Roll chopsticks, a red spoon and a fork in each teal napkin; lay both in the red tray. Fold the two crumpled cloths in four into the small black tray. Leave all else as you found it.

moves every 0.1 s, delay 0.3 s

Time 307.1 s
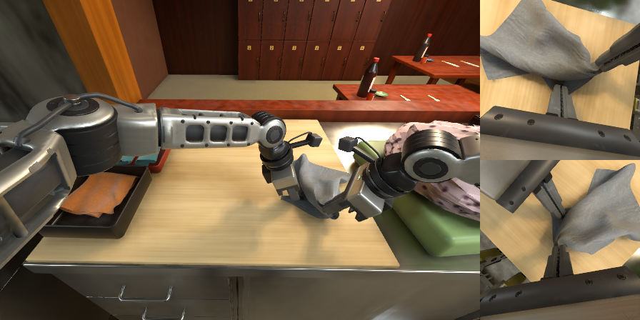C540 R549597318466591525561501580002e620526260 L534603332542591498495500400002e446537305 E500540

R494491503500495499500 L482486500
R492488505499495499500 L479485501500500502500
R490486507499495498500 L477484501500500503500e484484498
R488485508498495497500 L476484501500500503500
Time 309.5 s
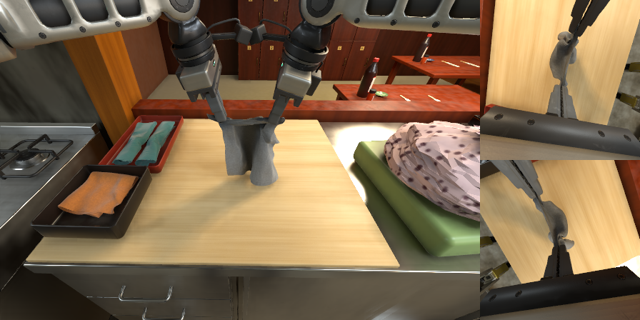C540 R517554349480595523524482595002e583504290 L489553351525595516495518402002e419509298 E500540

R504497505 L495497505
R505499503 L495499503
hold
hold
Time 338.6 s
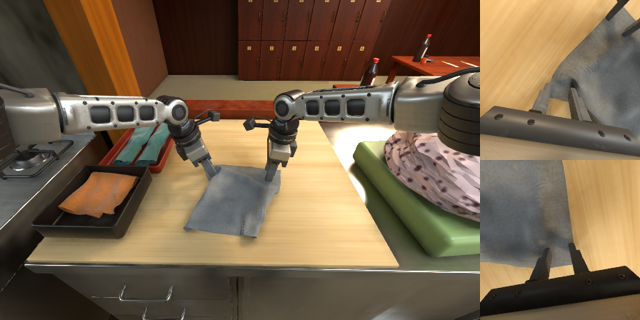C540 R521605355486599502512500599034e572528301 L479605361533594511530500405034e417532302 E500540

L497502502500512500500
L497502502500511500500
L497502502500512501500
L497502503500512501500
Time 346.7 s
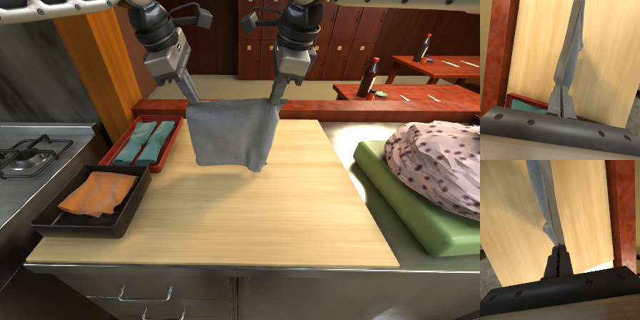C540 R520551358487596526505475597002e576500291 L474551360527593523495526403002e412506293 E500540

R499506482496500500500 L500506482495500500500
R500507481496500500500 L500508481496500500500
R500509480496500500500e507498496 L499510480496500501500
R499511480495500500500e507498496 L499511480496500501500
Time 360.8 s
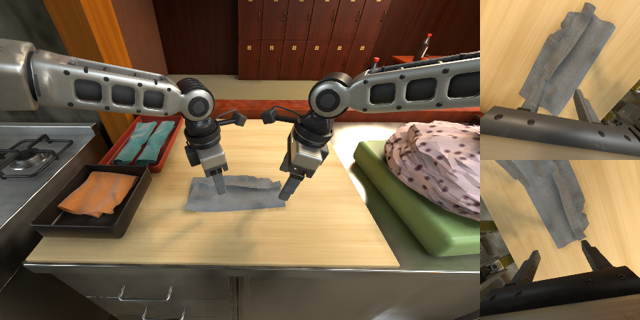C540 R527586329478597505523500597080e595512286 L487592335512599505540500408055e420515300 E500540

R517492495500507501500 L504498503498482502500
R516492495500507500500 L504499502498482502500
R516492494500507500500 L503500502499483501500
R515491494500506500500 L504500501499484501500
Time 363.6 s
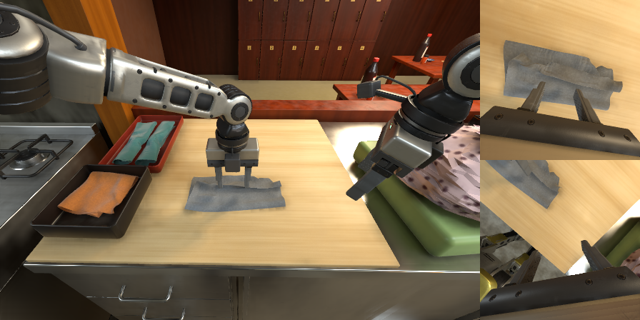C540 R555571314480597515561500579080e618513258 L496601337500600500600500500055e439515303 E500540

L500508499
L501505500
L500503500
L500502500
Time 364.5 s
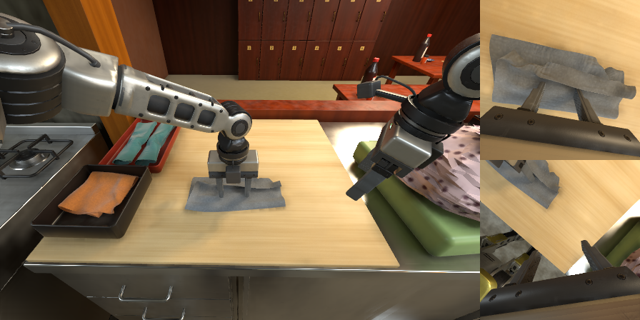C540 R555571314480597515561500579080e618513258 L496605337500600500600500500055e440517304 E500540

hold
L500501500500500500497
hold
L500501500500500500497
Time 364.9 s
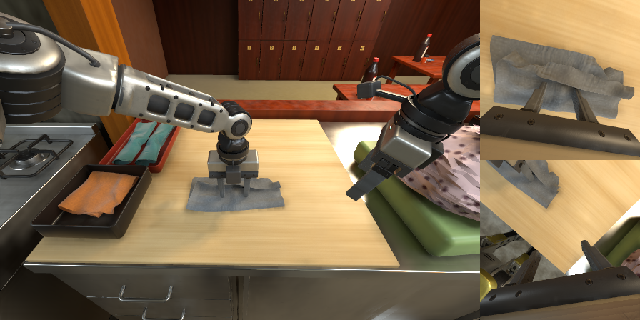C540 R555571314480597515561500579080e618513258 L496605337500600500600500500050e440517304 E500540

hold
L500501500500500500497
hold
L500501500499500500497
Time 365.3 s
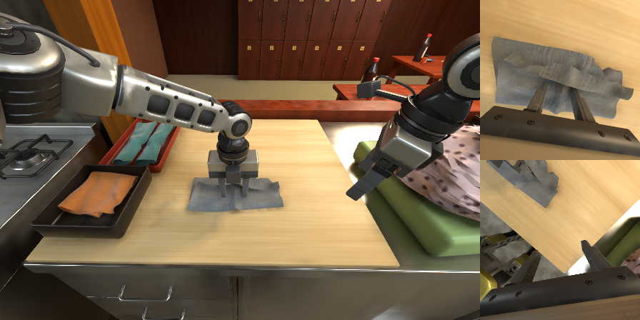C540 R555571314480597515561500579080e618513258 L496605337500600501600500500044e440517304 E500540

hold
L500501500500500500497
hold
L500501500500500500497
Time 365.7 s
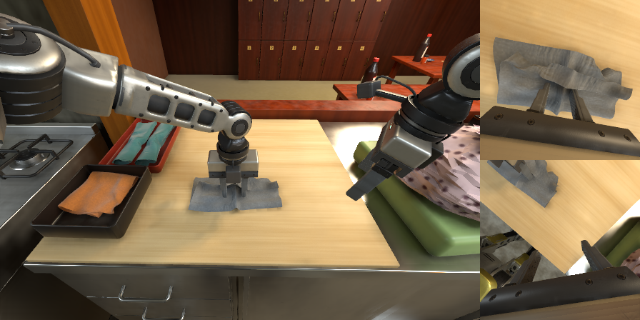C540 R555571314480597515561500579080e618513258 L496605337500600500600500500038e440517304 E500540

hold
L500501500500500500497
hold
L500501500500500500497
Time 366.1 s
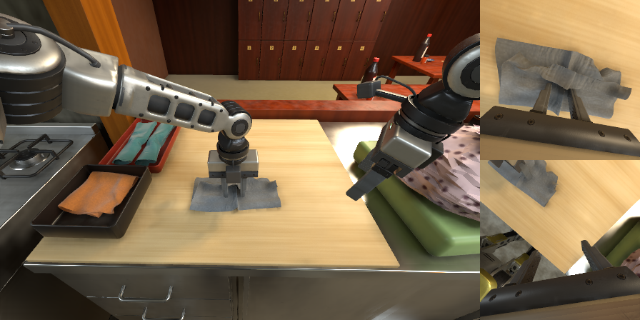C540 R555571314480597515561500579080e618513258 L496605337500600500600500500032e440517304 E500540

hold
L500501500500500500497
hold
L500501500500500500497
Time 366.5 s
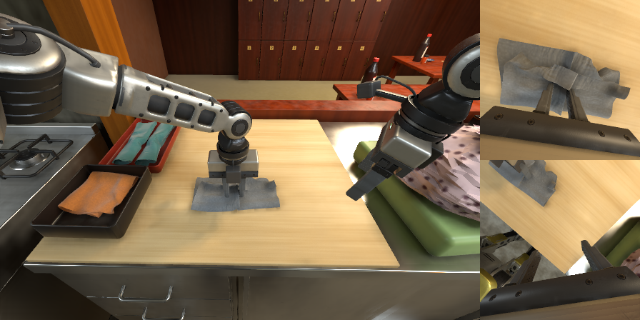C540 R555571314480597515561500579080e618513258 L496605337500600500600500500027e440517304 E500540

hold
L500501500500500500497
hold
L500501500500500500497
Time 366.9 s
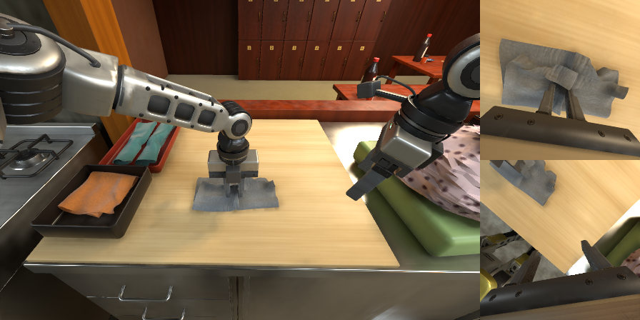C540 R555571314480597515561500579080e618513258 L496605337500600500600500500018e441517304 E500540

hold
L500501500500500500497
hold
L500501500500500500497
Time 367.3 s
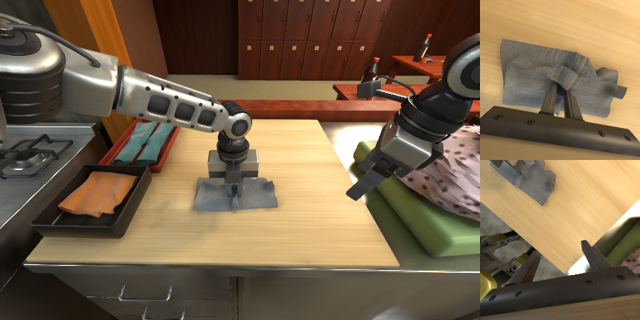C540 R555571314480597515561500579080e618513258 L496605337500600500600500500016e440517304 E500540

hold
L500501500500500500497
hold
L499501500500500500497
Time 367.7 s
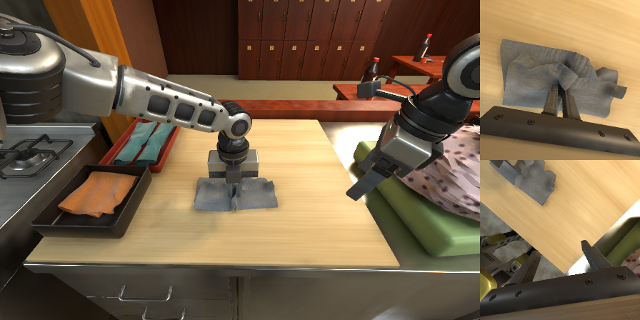C540 R555571314480597515561500579080e618513258 L496605337500600500600500500011e440517304 E500540

hold
hold
L500501500
hold
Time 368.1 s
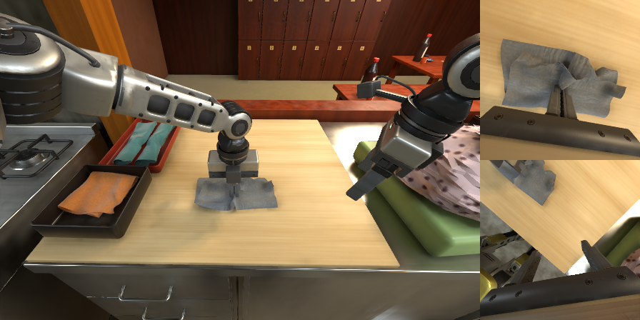C540 R555571314480597515561500579080e618513258 L496605337500600500600500500003e440517304 E500540

L500501500500500500507
hold
hold
hold
hold
L500501500500500500504
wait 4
L500499500
L500495500
L500490500
L500485500
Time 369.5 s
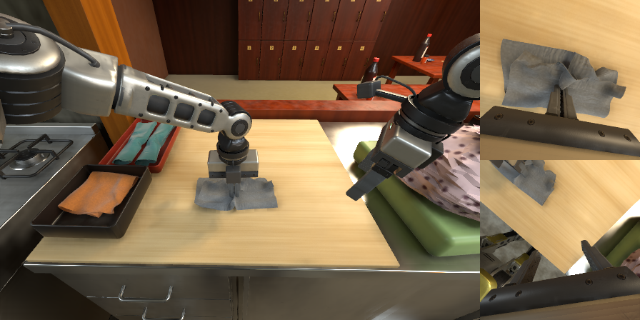C540 R555571314480597515561500579080e618513258 L496605337500600500600500500003e440517304 E500540

L500483500
L500482500
L500482500
L499483500e500489497
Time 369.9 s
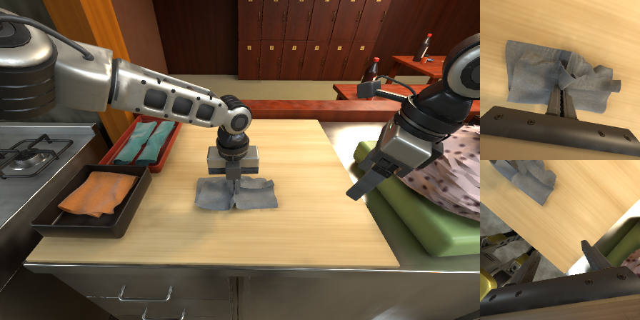C540 R555571314480597515561500579080e618513258 L496599337500600500600500500003e439514303 E500540

L499484500
L499484500
L499483499
L498482499
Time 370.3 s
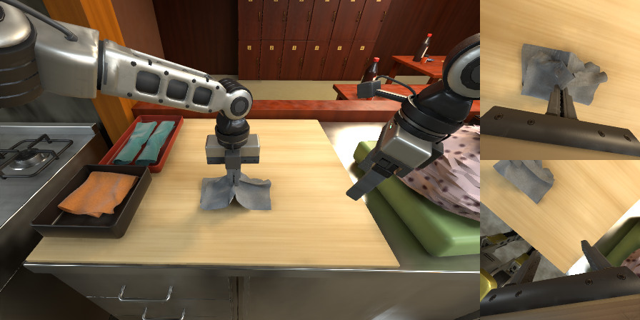C540 R555571314480597515561500579080e618513258 L496593337500600500600500500003e438510302 E500540

L498483499
L498484499
L498485498
L498487498
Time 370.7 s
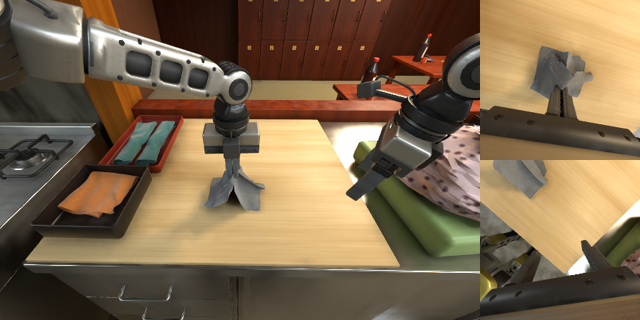C540 R555571314480597515561500579080e618513258 L495585336500600500600500500003e436507300 E500540

L498491499
L499495500
hold
L500499500
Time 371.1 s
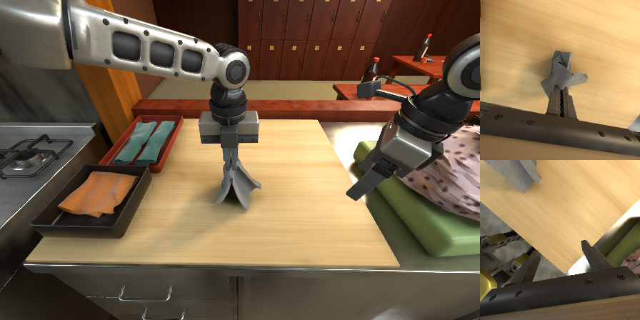C540 R555571314480597515561500579080e618513258 L494579336500600500600500500003e435504299 E500540

hold
hold
hold
hold
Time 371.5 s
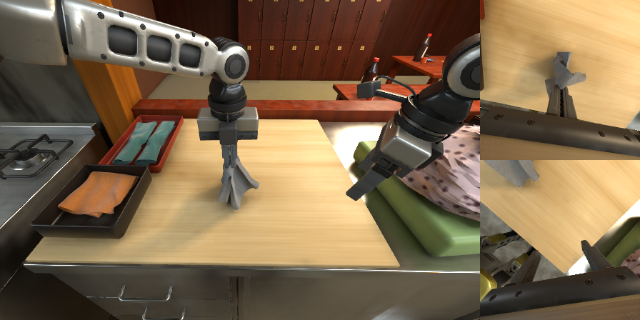C540 R555571314480597515561500579080e618513258 L494578335500600500600500500003e435504299 E500540

hold
hold
hold
hold
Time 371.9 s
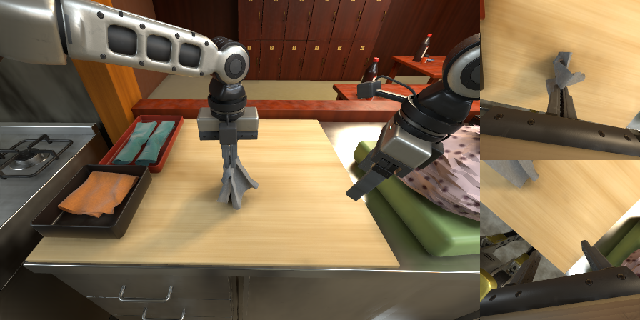C540 R555571314480597515561500579080e618513258 L494578335500600500600500500003e435504299 E500540

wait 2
L496500500e497497498
L491499499500500499500e491496497
L483499498500500497500e480497495
L477499497500501495500e472499494
L472499497500501494500e466500491
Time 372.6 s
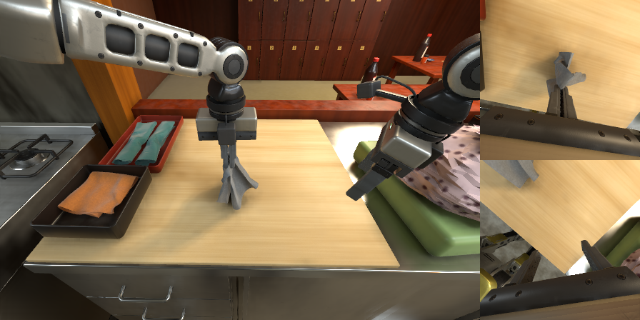C540 R555571314480597515561500579080e618513258 L492578335502600500600498500003e433503298 E500540

L469498497500501494500
L467498497500500494500
L466499497499500494500
L468500497499501494500
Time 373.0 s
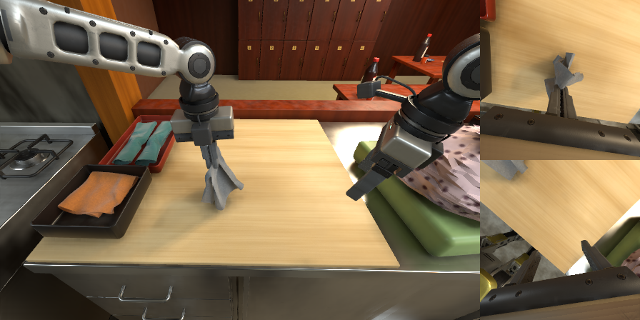C540 R555571314480597514561501579080e618513258 L481577334509600500600491499003e419503295 E500540

L471500497500501495500
L472500497500501495500e473505484
L472500498500500495500
L472501498500500494500
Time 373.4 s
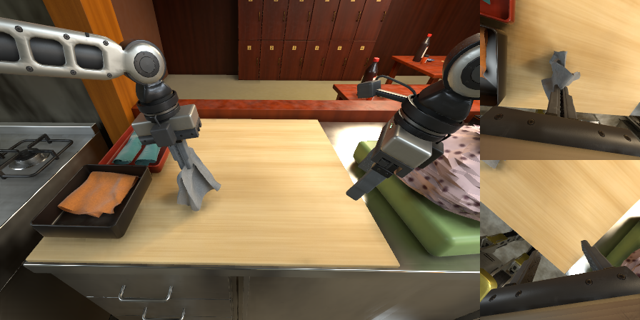C540 R555571314480597515561501579080e618513257 L467577333518598500598482498003e403506289 E500540

L471502498500500494500
L471501498500501495500
L472501498500501495500
L474502498500500494500
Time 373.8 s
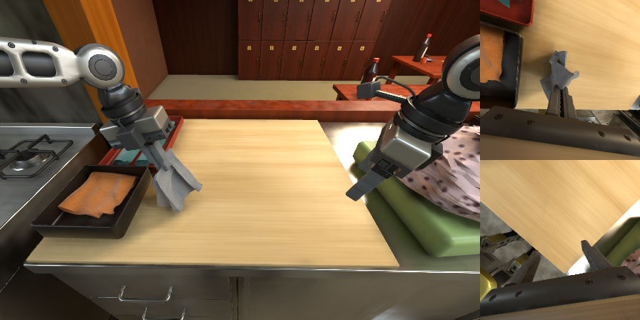C540 R555571314480597514561500579080e618513258 L453578333527596500596473498003e392511281 E500540

L474503498499500494500e485509484
L476503499499501495500
L478502500500501495500
L479503500500500494500
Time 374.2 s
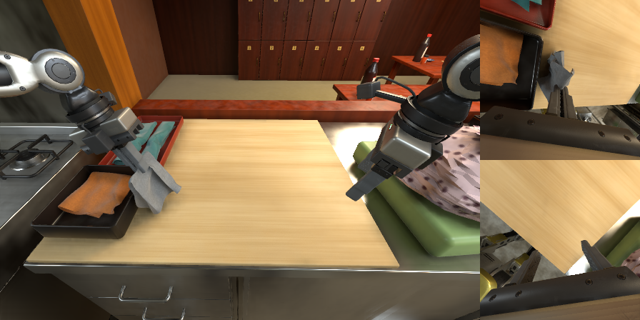C540 R555571314480597514561500579080e618513258 L443579332535594499594465497003e384516274 E500540

L479504500500500494500
L481506500500501495500
L482506500500501495500
L483506500500501495500
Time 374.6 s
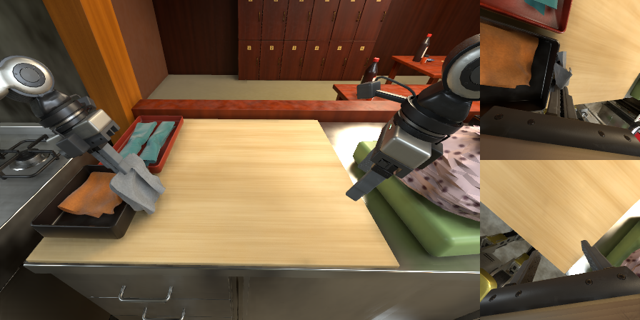C540 R555571314480597515561500579080e618513258 L433580332543590498590457496003e379520269 E500540

L484506500500500495500
L485506500500500495500
L487505500500500496500
L487506500500500496500
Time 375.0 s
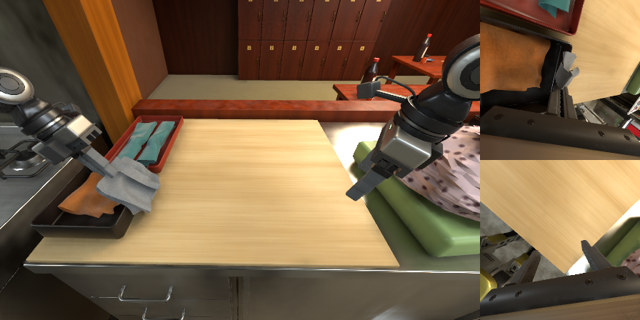C540 R555571314480597515561500579080e618513258 L426583332549587498587451496003e377524266 E500540

L487506501500500496500
L488506501500500497500
L490505500500500498500
L492504500500500498500
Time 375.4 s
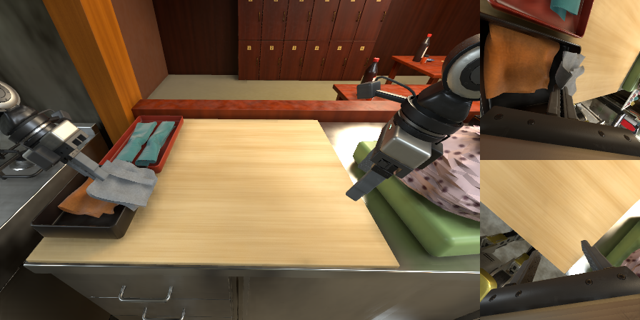C540 R555571314480597515561500579080e618513258 L420585333555584498584445496003e376526264 E500540

L494503500
hold
hold
hold
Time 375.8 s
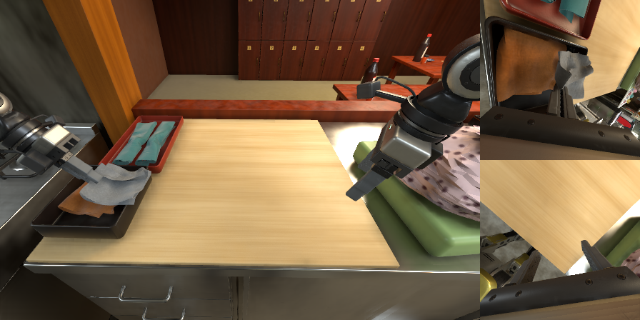C540 R555571314480597515561500579080e618513258 L417587333557582498582443496003e375528264 E500540

hold
hold
L498501500500500498500
L496503500500500497500e501499503
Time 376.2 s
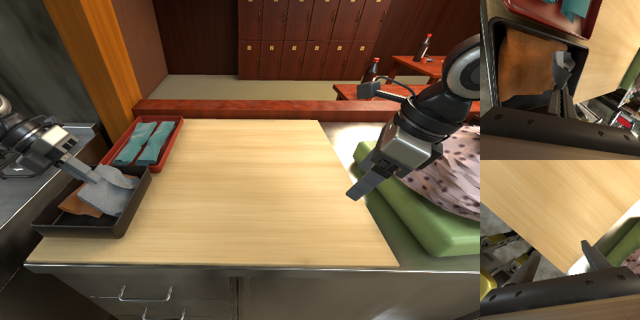C540 R555571314480597515561500579080e618513258 L417587333557582497582443496003e375528264 E500540

L493505500500500496500
L493506501500500495500
L492508501500500494500
L492508501500500495500
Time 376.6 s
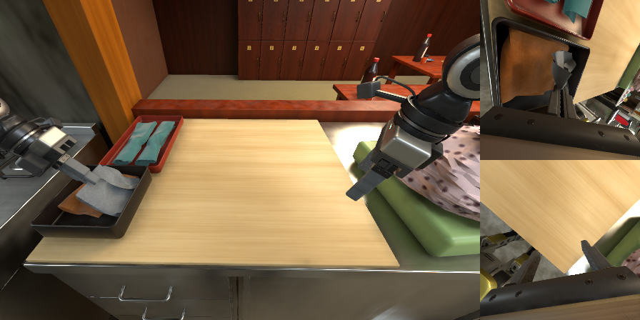C540 R555571314480597515561500579080e618513258 L415588333561579497579439496003e375527264 E500540

L493508501500500495500
L494508500500500495500
L494508500500500495500
Re500499500 L495507500500500496500e501510503
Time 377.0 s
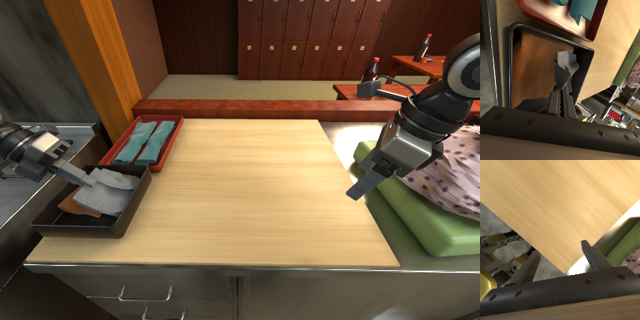C540 R555571314480597515561500579080e618513258 L412591333566575497575434496003e376530266 E500540

L496506501500500497500
L497505500499500497500
hold
L500501500500500500500
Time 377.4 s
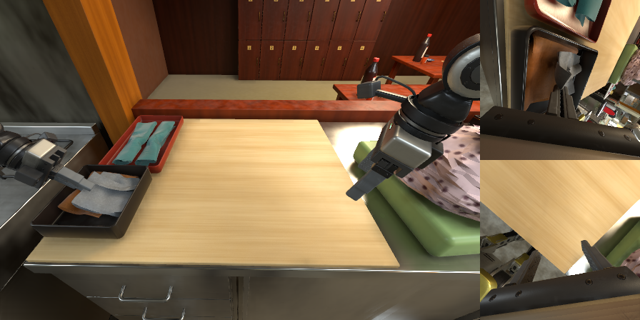C540 R555571314480597515561500579080e618513258 L410595333571571497570429496003e376534267 E500540

L500500500
hold
L499500500500500500517
hold
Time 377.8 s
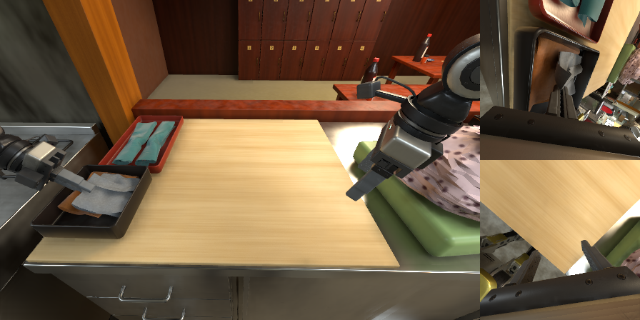C540 R555571314480597515561500579080e618513258 L409595334572570497569428496003e377535267 E500540

hold
hold
hold
hold
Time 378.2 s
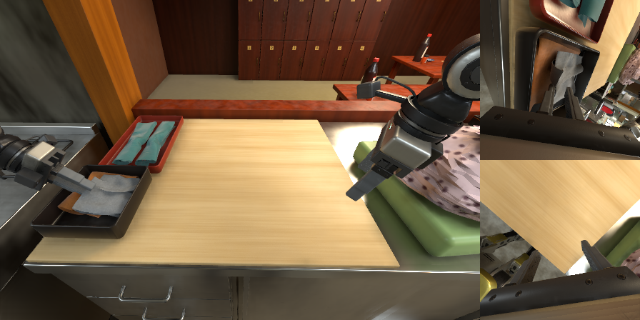C540 R555571314480597515561500579080e618513258 L409595334572570497569428496020e377535267 E500540

L499498500
L497496500
L493494500
L491493500
L490491500
L491490500
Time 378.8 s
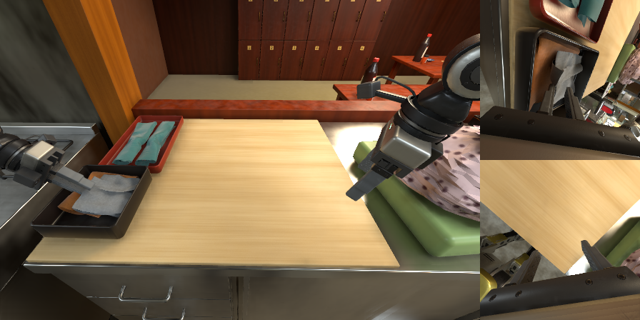C540 R555571314480597515561500579080e618513258 L408594334572570496569428496020e376534267 E500540

L492491501
L493492501
L493491500500500501500
L492490499500500502500
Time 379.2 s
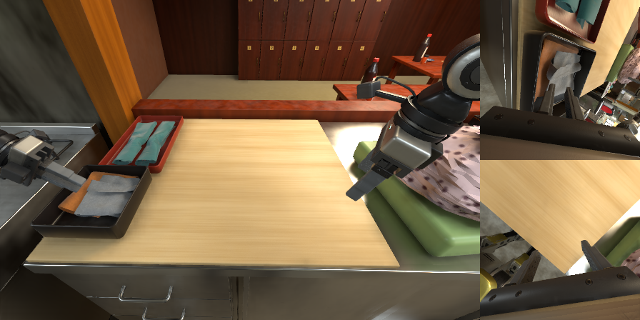C540 R555571314480597515561500579080e618513258 L404590334572570497569428496020e376533267 E500540

L492490499500500503500
L494492500500500503500
L496494501500500502500
L497496500
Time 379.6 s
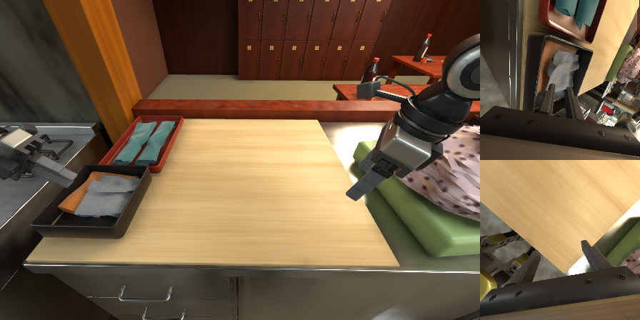C540 R555571314480597515561500579080e618513258 L401586334570571497571430496020e376532266 E500540

L498498500500500501500
hold
hold
hold
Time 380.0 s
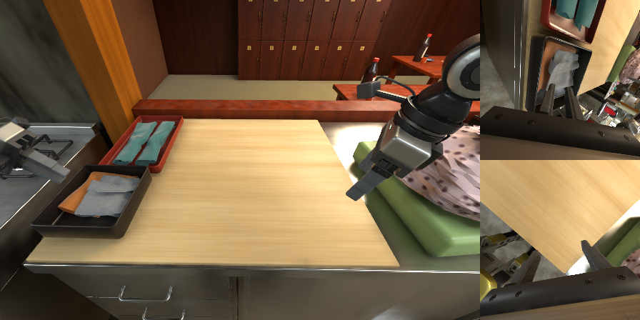C540 R555571314480597515561500579080e618513258 L399584334568573497573431496020e376531266 E500540

L501494499500500503540
L501487498500500507540
L502481497500500511536
L503478497500500513500
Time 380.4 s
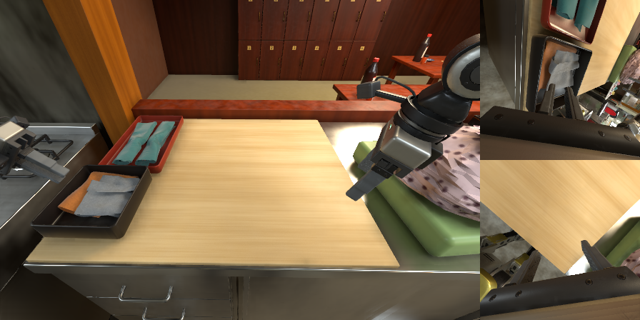C540 R555571314480597514561500579080e618513257 L399583334567574497574433496034e376531265 E500540

L504480496501500514500
L506483495501500514500e498487492
L510484493500500515500
L515484491500501516500
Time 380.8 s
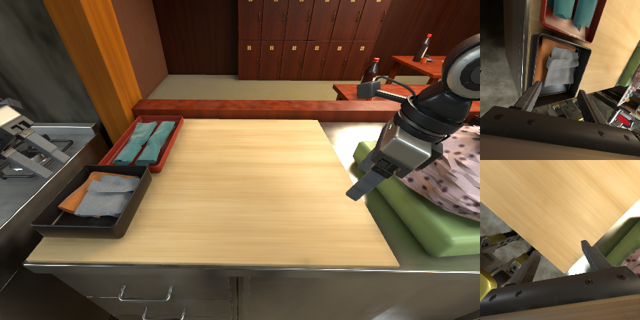C540 R555571314480597514561500579080e618513258 L400574332550587498587450496070e374526261 E500540

L517486489500500516500
L519486489500500516500
L520487489500500516500
L520488489500500515500
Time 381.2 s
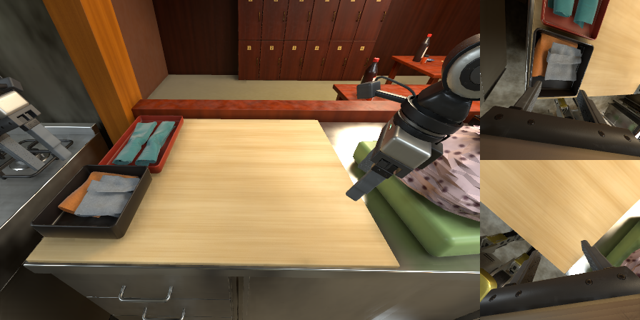C540 R555571314480597514561500579080e618513258 L407567328528596499596472496070e374522259 E500540

L518490490501500513500
L515492491500500511500
L511494494500500508500
L507496496500500505500
